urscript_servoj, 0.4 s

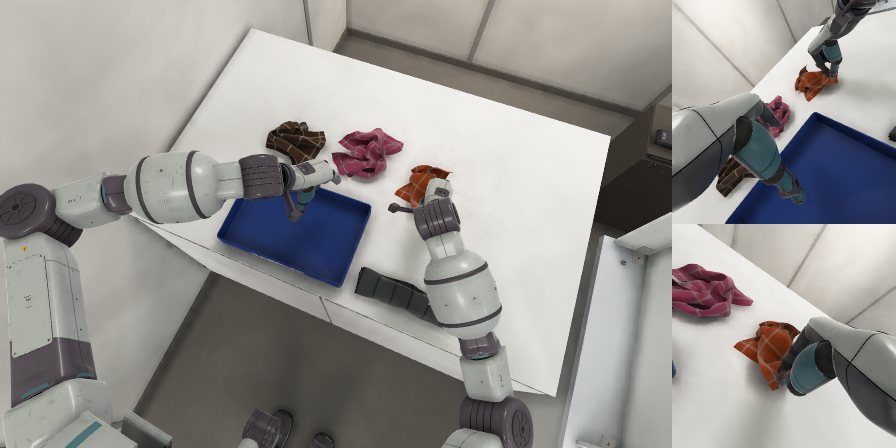R joints 81 26 -47 91 28 -81 42, 878 -91 862, 2 1 -100, 100 1 2, 0, tips 21 48 152, 25 63 154, 9 56 79. L joints 114 56 -87 113 63 -61 43, 746 181 953, -1 0 -100, -94 35 1, 81, tips 21 11 153, 22 -126 154, 9 -54 93. Torso joints 405. Base. Camera 404 -83 1847, 30 20 -93, 45 -89 -4
servoj([1.4186, 0.4497, -0.8286, 1.5868, 0.4849, -1.4192, 0.7389]) # right
rq_move(255) # right
set_thumb([0.021, 0.048, 0.152]) # right
set_index([0.025, 0.063, 0.154]) # right
set_middle([0.009, 0.056, 0.079]) # right
servoj([1.9879, 0.9814, -1.5124, 1.9720, 1.0921, -1.0696, 0.7448]) # left
rq_move(81) # left
set_thumb([0.021, 0.011, 0.153]) # left
set_index([0.022, -0.126, 0.154]) # left
set_middle([0.009, -0.054, 0.093]) # left
set_torso([0.405])
set_base([0.000, 0.000, 0.0000])

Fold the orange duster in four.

servoj([1.4525, 0.4721, -0.8183, 1.6313, 0.4883, -1.4451, 0.7481]) # right
set_thumb([0.027, 0.084, 0.135]) # right
set_index([0.033, 0.030, 0.135]) # right
rq_move(131) # left
set_thumb([0.021, -0.006, 0.154]) # left
set_index([0.022, -0.111, 0.155]) # left
